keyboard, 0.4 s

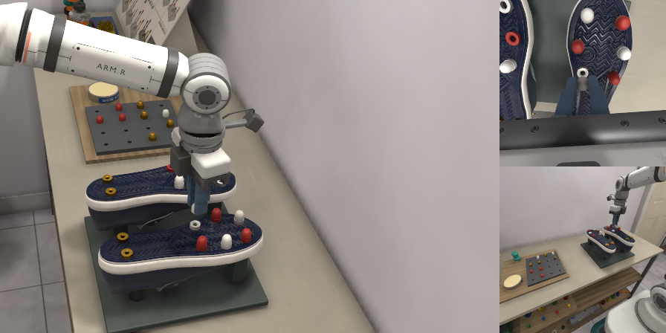R -18 694 816, 0 100 0, 50 0 -86, 14. Base. Camera 1663, 6 60 80, 100 -10 0

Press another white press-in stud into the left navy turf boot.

> f15 x14
